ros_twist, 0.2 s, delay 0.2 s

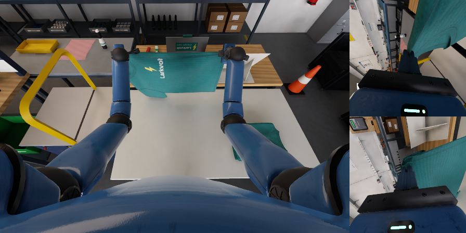R 828 -286 455, 86 -4 -51, -52 0 -86, 4. L 823 328 454, 80 35 -48, -51 0 -86, 4. Base. Head 0 60. Camera 98 0 953, 50 0 -87, 0 -100 0

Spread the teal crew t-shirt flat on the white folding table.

right_twist: {linear: {x: -0.101, y: 0.001, z: -0.086}, angular: {x: -0.01, y: 0.03, z: -0.04}}
right_gripper: {position: 0.000}
left_twist: {linear: {x: -0.100, y: 0.005, z: -0.084}, angular: {x: 0.00, y: 0.04, z: 0.02}}
left_gripper: {position: 0.000}
cmd_vel: {linear: {x: 0.000, y: 0.000}, angular: {z: 0.00}}
head: {pan: 0.00, tilt: 0.00}
